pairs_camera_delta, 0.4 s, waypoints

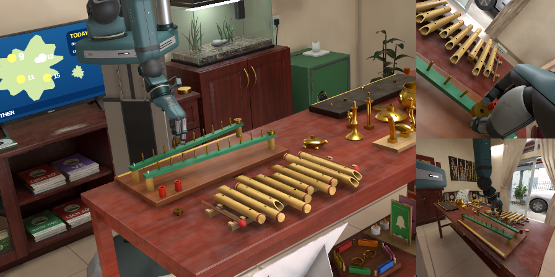R -89 0 1801, 11 93 36, 48 27 -84, 11, tips 16 29 124, 15 67 125, 6 45 63. Base. Camera 1551, -10 -93 -36

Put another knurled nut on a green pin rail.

position x=-117 y=+23 z=-27 rotation rx=+1.6 ry=+13.7 rz=+5.4 grip=-11 thumb thumb_x=+0 thumb_y=+9 thumb_z=-2 index index_x=+1 index_y=-10 index_z=-3 middle middle_x=+0 middle_y=+0 middle_z=+0 | base forward=+0 left=+0 turn_left=+0.0
